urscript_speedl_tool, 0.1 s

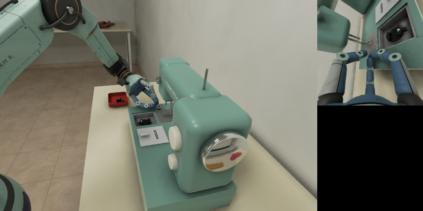R -9 349 588, 69 35 -63, -25 94 24, 11, tips 0 -16 144, 11 6 143, -11 6 143. Base. Camera 447, 1 52 85, 100 -2 0

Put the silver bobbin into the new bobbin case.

speedl(in_tool([0.000, 0.000, 0.000, 0.00, 0.00, 0.00]), a=5)
rq_move(248)
set_thumb([0.000, 0.016, -0.010])
set_index([-0.008, -0.015, -0.013])
set_middle([0.026, -0.013, -0.019])
set_base([0.000, 0.000, 0.00])
